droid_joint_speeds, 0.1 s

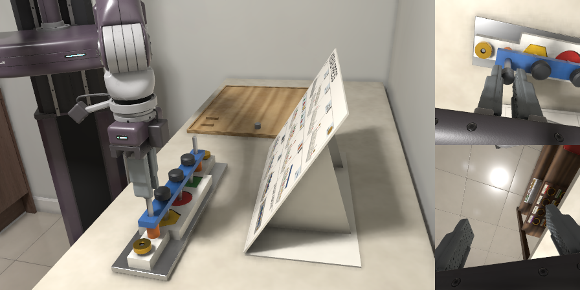R joints -16 -15 42 107 0 46 16, 332 -110 310, 0 0 -100, 0 100 0, 94. L joints 1 61 9 63 0 47 61, 584 197 133, 0 0 -100, -88 47 0, 17. Torso joints 844. Base. Camera 1166 206 465, -89 17 -42, 22 97 -6

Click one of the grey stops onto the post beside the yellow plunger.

[0.00, 0.00, 0.00, 0.00, 0.00, 0.00, 0.00, 0.00, 0.00, 0.02, 0.00, -0.01, 0.00, -0.01, 0.00, 1.00, 0.000, 0.000, 0.000, 0.00]
